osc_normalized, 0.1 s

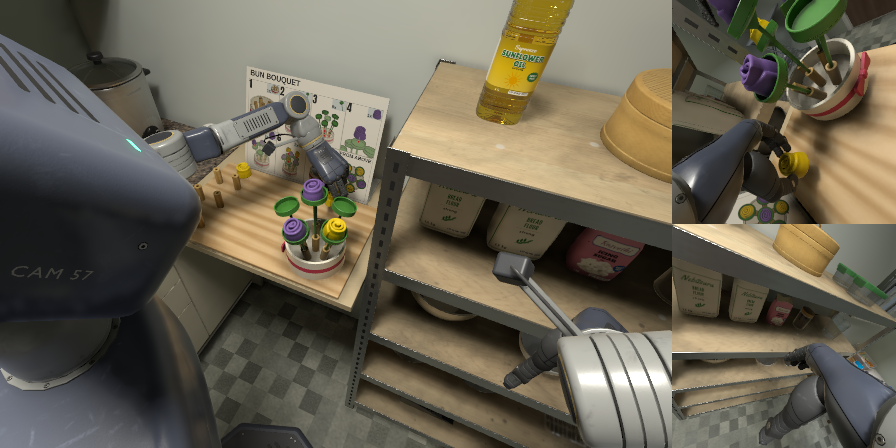R 422 -241 285, 9 14 -99, 98 -18 6, 96, tips 15 -12 123, 21 106 124, 4 106 125, -13 107 122, -28 104 102. L 566 323 86, 26 -3 -96, 8 100 -1, 33, tips 15 -23 124, 24 -72 125, 7 -71 125, -10 -41 59, -21 -41 54. Base. Camera 97 -196 699, 47 50 -72, 75 -66 3

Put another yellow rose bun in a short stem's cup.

[0.000, 0.000, 0.000, 0.000, 0.000, 0.000, -1.00, 0.000, 0.000, 0.000, 0.000, 0.000, 0.000, 0.000, 0.000, 0.000, 0.000, 0.000, 0.000, 0.000, 0.000, 0.000, -0.041, 0.068, 0.103, -0.036, -0.010, -0.033, 0.61, 0.000, 0.000, 0.000, 0.000, 0.000, 0.000, 0.000, 0.000, 0.000, 0.000, 0.000, 0.000, 0.000, 0.000, 0.000, 0.000, 0.000, 0.000]
